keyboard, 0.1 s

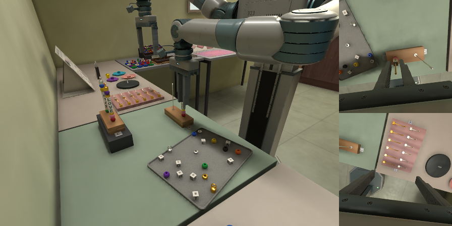R -118 146 967, 0 100 0, -62 0 78, 128. L 45 294 648, 0 100 0, -50 -1 86, 26. Base. Camera 400, -2 47 88, 100 4 0

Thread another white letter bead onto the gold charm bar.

L> r20 s1
